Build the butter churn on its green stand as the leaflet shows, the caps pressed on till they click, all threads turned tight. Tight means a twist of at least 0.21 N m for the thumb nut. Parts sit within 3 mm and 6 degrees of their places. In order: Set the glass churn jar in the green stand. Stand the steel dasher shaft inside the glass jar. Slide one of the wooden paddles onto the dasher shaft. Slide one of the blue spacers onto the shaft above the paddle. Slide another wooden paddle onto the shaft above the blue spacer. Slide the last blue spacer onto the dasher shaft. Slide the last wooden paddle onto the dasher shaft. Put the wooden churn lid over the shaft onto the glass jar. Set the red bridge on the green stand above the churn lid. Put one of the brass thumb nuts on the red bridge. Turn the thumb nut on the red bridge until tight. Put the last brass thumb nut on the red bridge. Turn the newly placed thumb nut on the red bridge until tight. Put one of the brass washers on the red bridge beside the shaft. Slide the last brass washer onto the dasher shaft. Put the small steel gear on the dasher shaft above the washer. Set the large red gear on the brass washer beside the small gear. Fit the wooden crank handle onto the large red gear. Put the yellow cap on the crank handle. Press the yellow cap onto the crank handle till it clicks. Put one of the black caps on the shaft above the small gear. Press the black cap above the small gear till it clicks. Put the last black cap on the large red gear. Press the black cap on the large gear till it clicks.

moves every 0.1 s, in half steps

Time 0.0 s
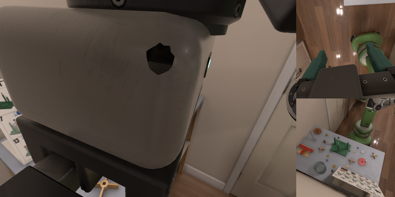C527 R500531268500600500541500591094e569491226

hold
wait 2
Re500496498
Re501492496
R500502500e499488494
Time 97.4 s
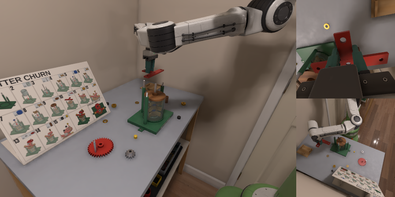C527 R508566471500600500554500584031e514510391

R487446406e507476410
R486460402500498500500e514480403
R487472398
R488484394
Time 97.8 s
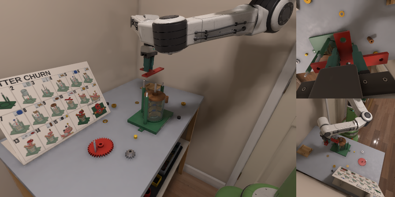C527 R505558450499600501553500585031e517506371

R488494394
R487498398e541498412
R489500408e539492424
R492504433
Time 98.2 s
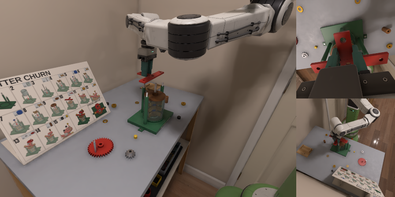C527 R502558429500600501553500585031e526505352

R495508460
R497506483
R499502494
hold
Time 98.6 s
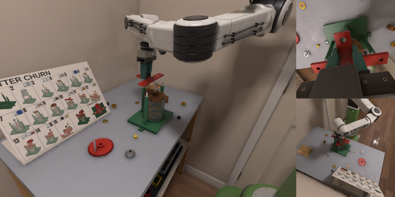C527 R502560425500600500553500585031e529506347

hold
hold
R504500499
R509502496
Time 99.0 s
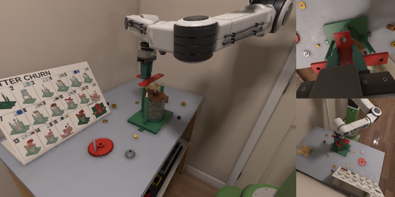C527 R502560425500600500553500585031e529506347

R509502494
R509502494
R511502496500500498500
R511502496
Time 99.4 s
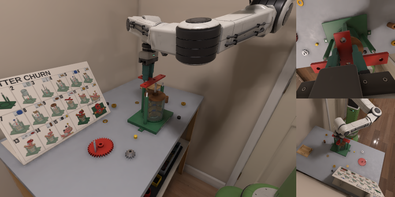C527 R504561424500600500553500585031e530507346

R509502496
R509502494
R509502494
R507506495
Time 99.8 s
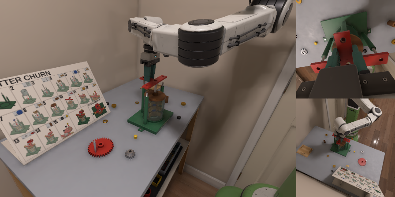C527 R506562423500600501553499585031e532508344

R502508498
R502510500
R502510500
R500512500
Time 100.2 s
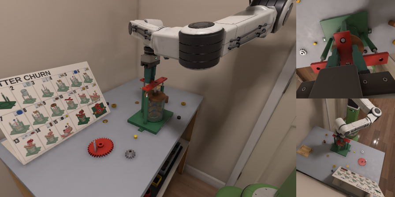C527 R507564423500600500553499585031e532509344

R500510500
R500510500
R500510500
R500510500
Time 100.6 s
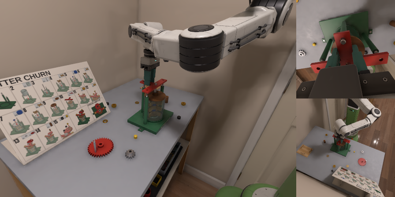C527 R507567423500600501553499585031e533511344

R500510500
R500510500
R500510500
R502510500
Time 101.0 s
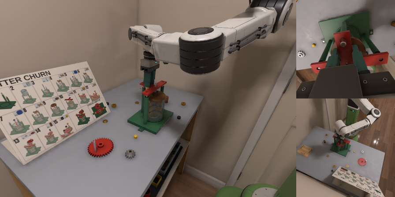C527 R507569423500600500553499585031e533512344

R502510500
R500510500
R500510500e500498500
R500510500
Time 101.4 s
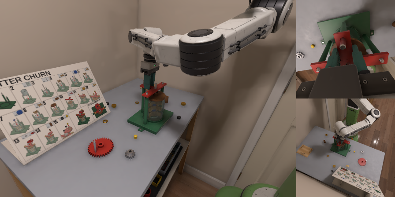C527 R507572423500600500553499585031e533513344

R500508500
R500508500500500500512
hold
hold
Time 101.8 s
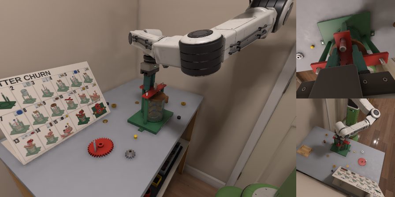C527 R507573423500600500553500585035e534513344

hold
hold
hold
hold
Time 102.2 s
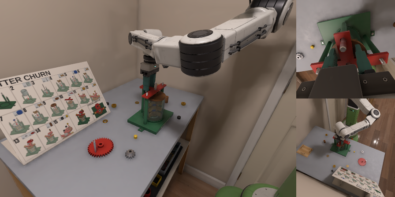C527 R507573423500600500553499585043e534513344

hold
R502482500
R506460503
R520438512
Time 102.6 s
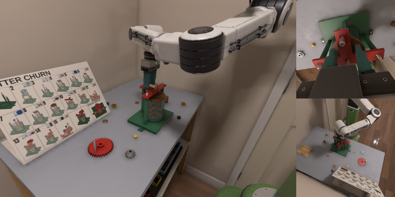C527 R507567423500600500553499585043e533512344

R538430526
R562452540498500500500e475480526
R582484550e474500538
R589506556e475516546
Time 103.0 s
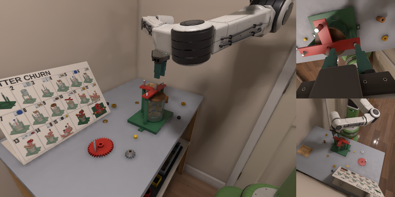C527 R522560432500600500553500585043e528508349

R591516556e475524554
R589526556e476532561
R585536555e479538565
R575554547
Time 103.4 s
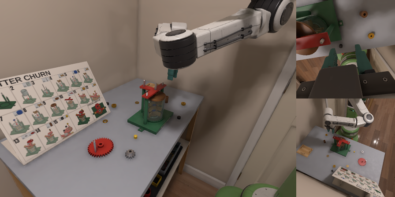C527 R540566444500600500553500585043e523515362

R565572541
R558582536
R556584535
R554584535
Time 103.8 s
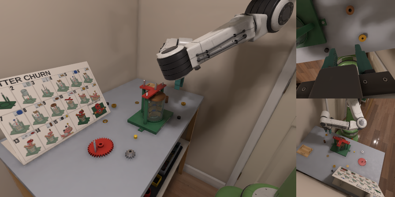C527 R553584452501600499553500585043e524527373

R556584535e518554546
R555580533e518548544
R549574530
R536556523502498500500
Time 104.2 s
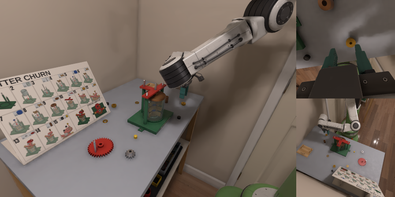C527 R562599458501600499553500585043e529538383

R524538515
R513518507
hold
hold
